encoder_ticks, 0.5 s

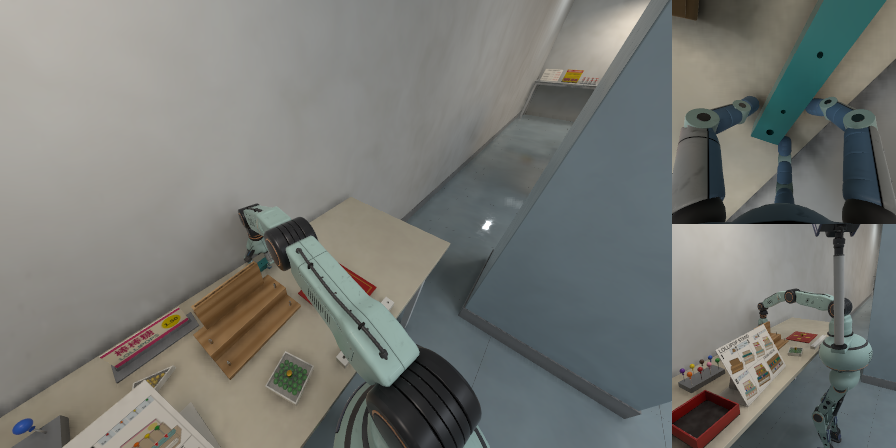R joints 11 73 38 2 61 -14, 695 -133 20, 6 0 -100, 100 3 6, 59, tips 0 -40 147, 31 18 146, -30 19 146. Torso joints 317. Base. Camera 26 146 760, 52 -58 -63, -75 -67 0
2173,2881,2485,2071,2737,1892,59,0,-40,147,31,18,146,-30,19,146,317,0,0,2048

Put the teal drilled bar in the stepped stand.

2173,2864,2499,2071,2741,1892,62,0,-39,146,34,20,146,-34,19,146,317,0,0,2048
